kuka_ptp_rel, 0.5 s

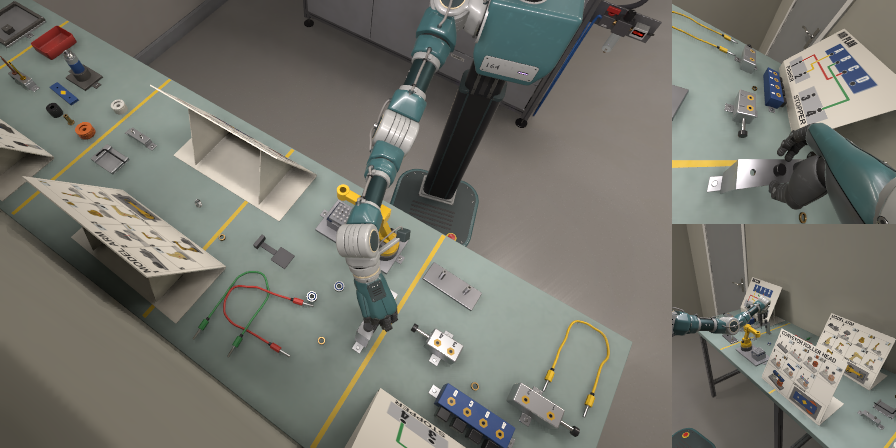R joints 63 7 -12 39 39 -73 -45, 757 -114 116, 1 0 -100, 71 70 1, 36, tips 15 21 125, 24 73 126, 6 72 125, -10 40 66, -22 39 60. Torso joints 760. Base. Camera 1037 -130 1076, -43 -14 -89, -33 94 0

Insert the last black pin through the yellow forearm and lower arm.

PTP_REL {A1 0.15, A2 -0.04, A3 0.03, A4 -0.60, A5 0.04, A6 0.33, A7 -0.31}
GRIP(17.1)
SET_thumb({thumb_x 0.2, thumb_y 9.8, thumb_z 0.0})
SET_index({index_x 0.0, index_y -11.2, index_z 0.0})
SET_middle({middle_x 0.0, middle_y -9.3, middle_z 0.0})
